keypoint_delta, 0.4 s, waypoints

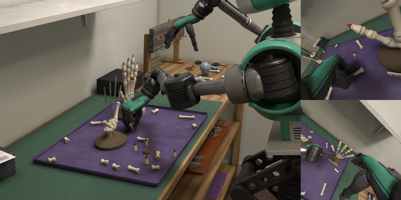R 131 346 1744, 0 100 0, -94 0 34, 96, tips 15 -12 123, 21 106 124, 4 106 125, -13 107 122, -28 104 102. L -56 625 1588, 0 100 0, 95 0 32, 0, tips 15 -35 124, 16 -56 125, 6 -44 71, -10 -40 62, -21 -39 56. Base. Camera 644, 1 31 95, 100 -3 0

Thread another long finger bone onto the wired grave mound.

R500500500 L500500500500499500500499500t501493498i501507498m500500496r500500496l501499497 B500500500
